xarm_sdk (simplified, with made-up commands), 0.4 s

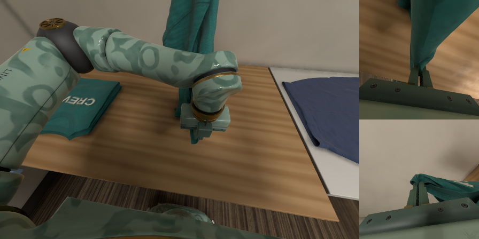R 728 13 582, 91 36 -20, -6 -37 -93, 3. L 378 -21 110, 3 0 -100, 7 -100 0, 6. Base. Head 9 54. Camera 189 11 448, 58 9 -81, 15 -99 0
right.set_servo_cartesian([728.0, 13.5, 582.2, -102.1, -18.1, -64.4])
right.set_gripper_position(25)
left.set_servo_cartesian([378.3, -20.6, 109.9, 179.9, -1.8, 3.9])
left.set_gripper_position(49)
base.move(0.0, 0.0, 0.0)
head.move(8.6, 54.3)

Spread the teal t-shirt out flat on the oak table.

right.set_servo_cartesian([741.2, -28.3, 577.2, -103.2, -19.8, -68.5])
right.set_gripper_position(21)
left.set_servo_cartesian([368.8, 18.0, 135.7, 180.6, -3.3, -6.7])
left.set_gripper_position(30)
base.move(0.0, -0.1, 0.0)
